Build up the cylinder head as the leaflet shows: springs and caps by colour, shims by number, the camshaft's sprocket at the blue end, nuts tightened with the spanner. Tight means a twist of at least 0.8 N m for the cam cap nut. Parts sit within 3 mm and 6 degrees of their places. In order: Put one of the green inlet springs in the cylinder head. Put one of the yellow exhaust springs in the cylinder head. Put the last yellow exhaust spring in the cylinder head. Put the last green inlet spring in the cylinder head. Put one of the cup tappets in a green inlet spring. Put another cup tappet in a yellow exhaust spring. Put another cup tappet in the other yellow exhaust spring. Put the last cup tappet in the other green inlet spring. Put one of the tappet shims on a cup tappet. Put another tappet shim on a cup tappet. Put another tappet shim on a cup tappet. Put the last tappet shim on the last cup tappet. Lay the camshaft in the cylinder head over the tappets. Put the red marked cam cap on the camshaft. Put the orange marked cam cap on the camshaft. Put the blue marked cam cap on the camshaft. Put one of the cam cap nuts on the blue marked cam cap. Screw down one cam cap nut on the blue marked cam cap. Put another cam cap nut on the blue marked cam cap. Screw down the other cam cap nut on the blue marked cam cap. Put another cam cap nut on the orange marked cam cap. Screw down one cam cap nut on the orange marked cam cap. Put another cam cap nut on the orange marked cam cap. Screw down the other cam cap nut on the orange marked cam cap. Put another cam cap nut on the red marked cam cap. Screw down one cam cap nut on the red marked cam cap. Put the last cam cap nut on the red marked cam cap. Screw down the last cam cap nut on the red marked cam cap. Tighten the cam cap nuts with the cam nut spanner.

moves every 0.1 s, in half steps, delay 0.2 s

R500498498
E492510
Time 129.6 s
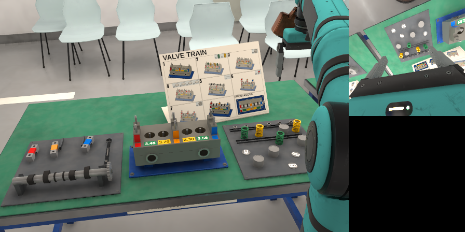C533 R587606459500600500400500500110

E474536
E450569
E430596
E423605
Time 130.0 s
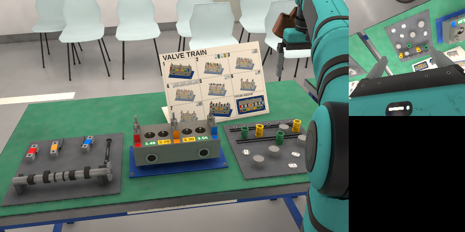C533 R587606459500600500400500500110

E432593
E454562
hold
hold
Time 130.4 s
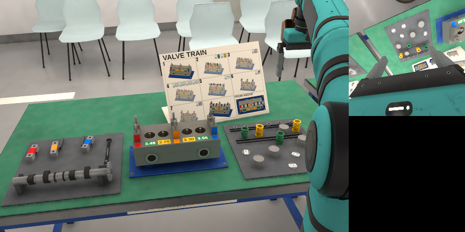C533 R587606459500600500400500500110

hold
hold
hold
hold
R488514508500504500500
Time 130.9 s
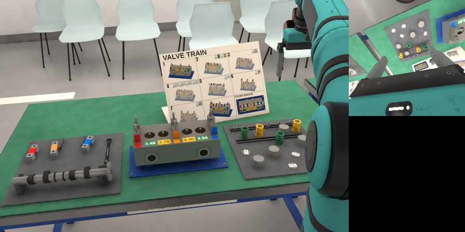C533 R587606459500600500400500500110

R476534522500512500460
R456564540500526500460
R445584554502540500460
R434602563502552500467
R431610566502558500500
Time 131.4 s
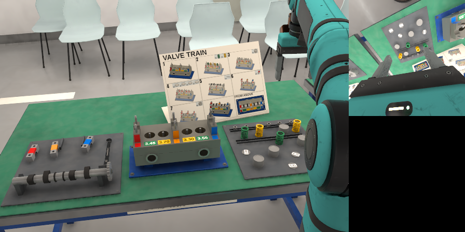C533 R582613464500600500401500510067

R429614567500560500500
R431618567500560500500
R436620563501558502500
R441624558503558501500
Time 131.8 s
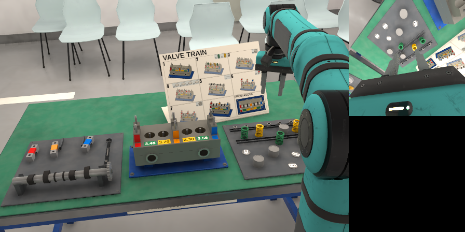C533 R570634476500600499410501544042

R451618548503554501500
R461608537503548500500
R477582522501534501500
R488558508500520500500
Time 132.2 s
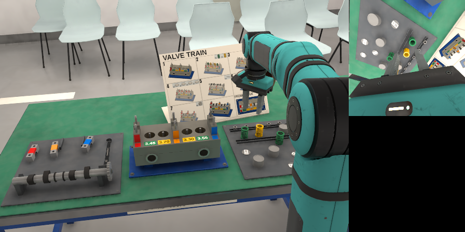C533 R560656487500600500431500573042

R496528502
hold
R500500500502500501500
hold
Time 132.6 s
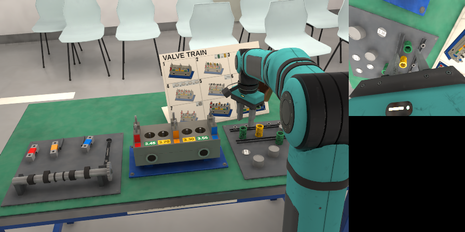C533 R557666489500600500441501581042

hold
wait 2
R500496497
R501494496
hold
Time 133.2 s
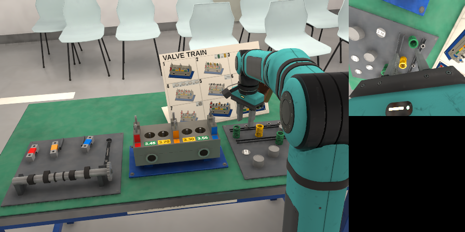C533 R557666489500600500441500581042

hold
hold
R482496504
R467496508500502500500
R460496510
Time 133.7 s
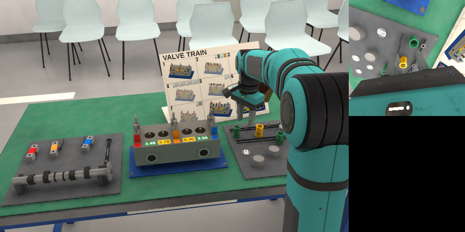C533 R557666489500600500441500581042

R467498508
R479498505
hold
hold
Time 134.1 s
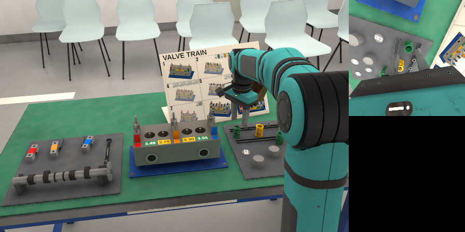C533 R551666491500600500442500581042

hold
R501510498
R500524500
R500534500
R500532500
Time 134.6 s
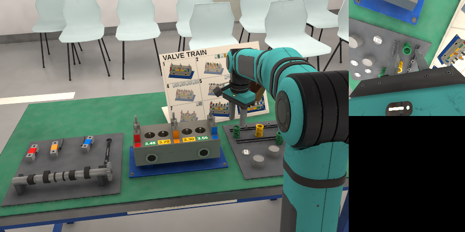C533 R551667491500600500442500581042

R501524498
R501516498
R500508497
R500502497
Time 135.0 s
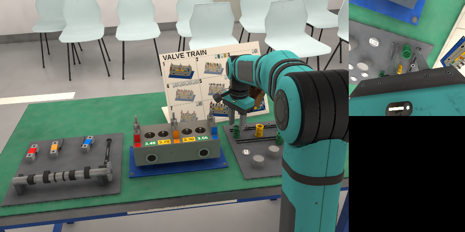C533 R551673491500600500442500581042

hold
hold
R501498498500500500460
R501498498500500500460
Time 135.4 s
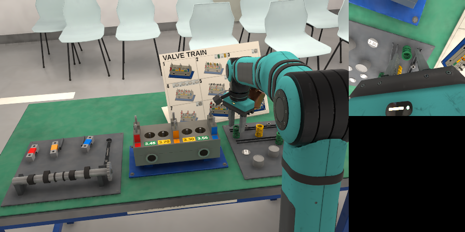C533 R551673491500600500442500581042

R501498498500500500470
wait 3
R498476499
R498448499
R500410497500504500500
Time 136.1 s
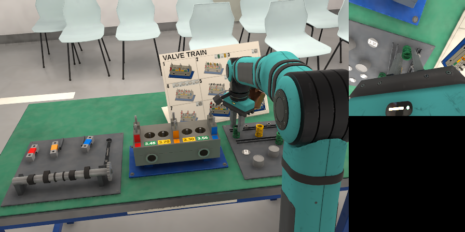C533 R551673491500600500442500581026

R500382497500508500500
R500362497500514500500
R497352498500516500500
R494346494500518500500
